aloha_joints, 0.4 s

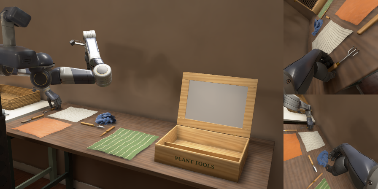R joints 44 94 -51 98 93 -91 12, 462 -120 1222, -1 0 -100, 71 71 0, 21, tips 15 29 124, 21 65 125, 4 65 125, -13 65 121, -27 67 109. L joints 23 73 108 26 -66 -88 -139, 556 417 836, 14 2 -99, -18 98 0, 26, tips 15 -27 124, 21 -67 125, 4 -67 125, -12 -67 122, -28 -70 109. Torso joints 621. Base. Camera -727 -1512 1538, 75 61 -25, 63 -77 2
[0.395, 1.282, 1.880, 0.453, -1.148, -1.538, -2.425, 0.27, 0.015, -0.027, 0.124, 0.021, -0.067, 0.125, 0.004, -0.067, 0.125, -0.012, -0.067, 0.122, -0.028, -0.070, 0.109, 0.764, 1.647, -0.894, 1.710, 1.626, -1.595, 0.202, 0.22, 0.015, 0.029, 0.124, 0.021, 0.065, 0.125, 0.004, 0.065, 0.125, -0.013, 0.065, 0.121, -0.027, 0.067, 0.109, 0.621, 0.000, 0.000, 0.000]

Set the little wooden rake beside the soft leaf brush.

[0.396, 1.280, 1.878, 0.450, -1.149, -1.533, -2.424, 0.14, 0.015, -0.033, 0.124, 0.021, -0.062, 0.125, 0.004, -0.059, 0.125, -0.012, -0.060, 0.122, -0.028, -0.062, 0.109, 0.763, 1.648, -0.895, 1.709, 1.626, -1.596, 0.202, 0.21, 0.015, 0.028, 0.124, 0.021, 0.065, 0.125, 0.004, 0.064, 0.126, -0.013, 0.066, 0.122, -0.028, 0.068, 0.109, 0.621, 0.000, 0.000, 0.000]
